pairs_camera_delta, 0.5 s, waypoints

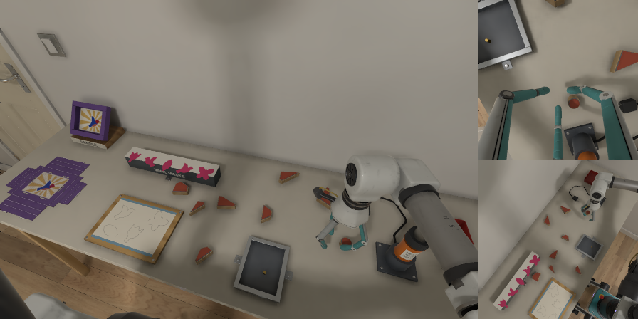R 268 233 687, 3 70 71, 91 -32 27, 43, tips 0 -28 200, 24 14 200, -24 14 200. Base. Camera 721, -4 -70 -71

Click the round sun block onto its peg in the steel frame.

position x=+51 y=-7 z=+16 rotation rx=+0.0 ry=+0.1 rz=-0.1 grip=+1 thumb thumb_x=+0 thumb_y=+0 thumb_z=+0 index index_x=+0 index_y=+0 index_z=+0 middle middle_x=+0 middle_y=+0 middle_z=+0 | base forward=+0 left=+0 turn_left=+0.0
